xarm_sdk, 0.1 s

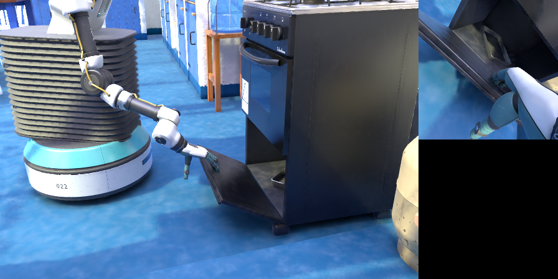R 570 -255 183, 14 -2 -99, 89 45 12, 96, tips 15 -12 123, 22 105 124, 4 106 125, -13 107 122, -28 104 102. Camera 809 -1525 866, -14 91 -39, 99 14 -3
arm.set_servo_cartesian([569.9, -254.7, 182.8, 173.1, 4.7, 116.2])
arm.set_gripper_position(850)
arm.move_thumb(15.0, -12.1, 123.0)
arm.move_index(21.6, 104.5, 124.2)
arm.move_middle(3.9, 106.4, 125.3)
arm.move_ring(-12.5, 106.7, 121.6)
arm.move_little(-28.1, 104.4, 102.2)

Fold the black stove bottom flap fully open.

arm.set_servo_cartesian([553.5, -260.1, 156.6, 175.6, 5.1, 116.5])
arm.move_thumb(14.9, -12.0, 123.1)
arm.move_index(21.7, 101.8, 125.0)
arm.move_middle(3.9, 106.3, 125.3)
